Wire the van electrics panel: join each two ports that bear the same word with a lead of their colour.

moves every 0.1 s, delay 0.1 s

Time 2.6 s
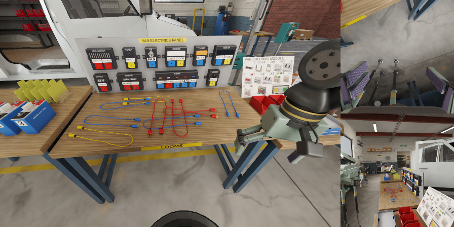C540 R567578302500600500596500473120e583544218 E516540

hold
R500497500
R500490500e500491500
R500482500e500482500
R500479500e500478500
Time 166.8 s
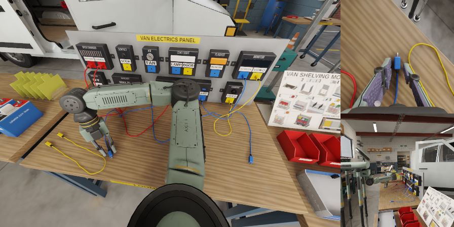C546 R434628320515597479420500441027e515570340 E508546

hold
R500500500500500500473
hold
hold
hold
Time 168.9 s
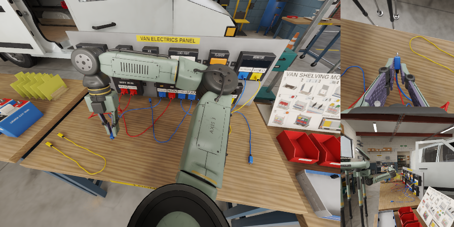C546 R449597327499597474400499502013e539553331 E508546

R542490517500535500500e547492467
R541491516500535500500e543491464
R541491516500537499500e540490461
R539491515500536499500e535500466
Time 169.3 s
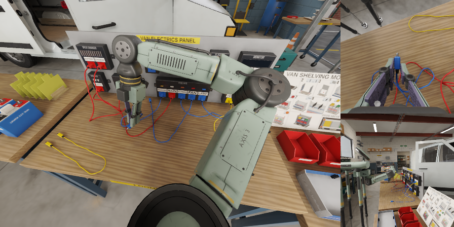C546 R468592334486597479416499554013e560549316 E508546

R540491515500537500500e532507468
R539491515500537500500e528501465
R539491515500538499500e523491461
R538491514500537499500e520497466
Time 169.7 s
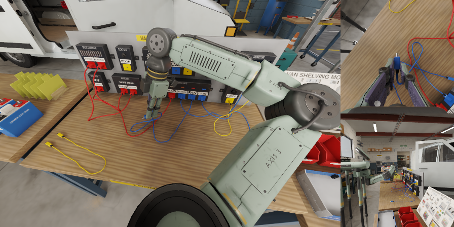C546 R483588340477597488451499587013e575549300 E508546

R538491515500537500500e518503471
R538491515500537500500e514497470
R537491515500537500500e510494472
R538491515500538499500e509499477
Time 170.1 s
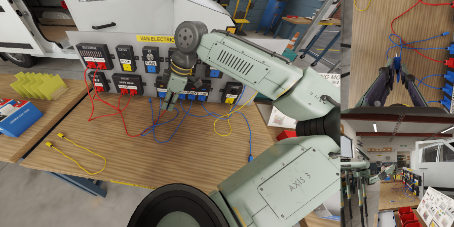C546 R502584347474597504513500599013e582548286 E508546

R539491516499537499500e506495478
R540490516500537500500e504496482
R540490516500536499500e504498486
R542490517500537499500e501494488
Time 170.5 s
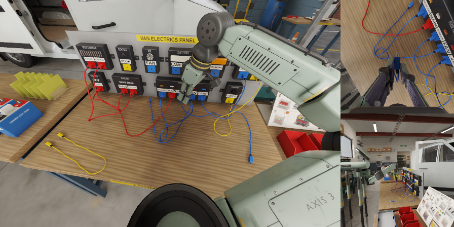C546 R520579354480597516565500576013e586547276 E508546

R543490518500535500500e501498494
R546489520500536500500e500498497
R546490522500534499500e496490499
R545491526500531499500e495493507
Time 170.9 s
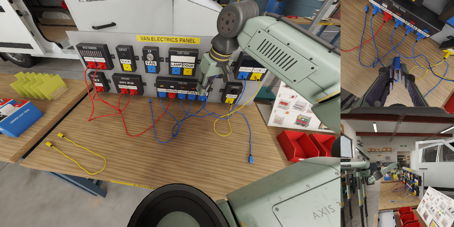C546 R539575362491597524595501532013e586546273 E508546

R535496531500526499500e495503520
R525503536500521499500e492502526
R513506534501512499500e490498524
R504504526
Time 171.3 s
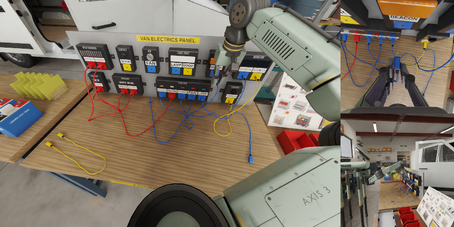C546 R555573375501597524600501491013e583545281 E508546

R501503514501500499500
hold
hold
hold
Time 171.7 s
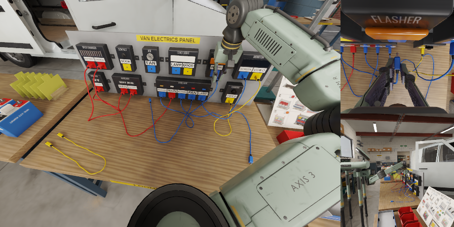C546 R556575382503597525599500487013e581545286 E508546

hold
hold
R499500501
hold
hold
